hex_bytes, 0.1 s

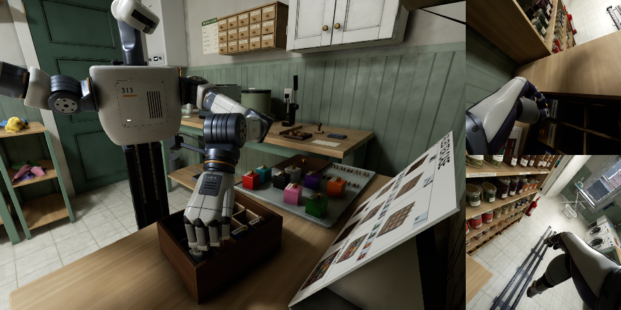R -495 21 318, 0 100 0, -57 0 -82, 96, tips 15 -12 123, 21 106 124, 4 106 125, -13 107 122, -28 104 102. L -57 287 324, -1 100 0, 24 0 97, 1, tips 15 -36 125, 16 -59 125, 6 -44 67, -10 -41 59, -21 -40 53. Base. Camera 376, 0 32 95, 100 1 0

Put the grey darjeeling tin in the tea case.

8008008008008008000008008008008008008008008008008008008008008008008017FC816800800800FF9800800800800800800800800800800800800800800800800800800
